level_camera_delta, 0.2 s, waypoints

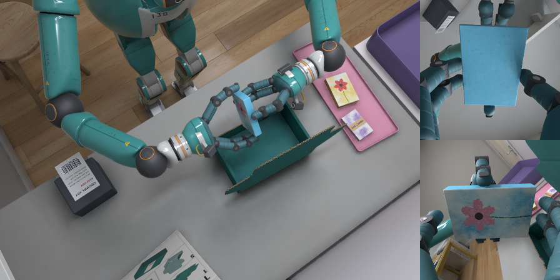R 86 848 323, 88 -1 48, 35 70 -62, 118, tips 0 -68 145, 12 67 146, -12 67 147. L 101 846 338, -84 7 -54, 34 -71 -62, 65, tips 0 43 145, 12 -39 146, -12 -39 146. Base. Camera 1948, 1 96 29, 100 -1 0

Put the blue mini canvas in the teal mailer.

R500500500500500500501t500499501i500500500m500500500 L500498500500500500485t500488499i500510499m500510499 B500500500
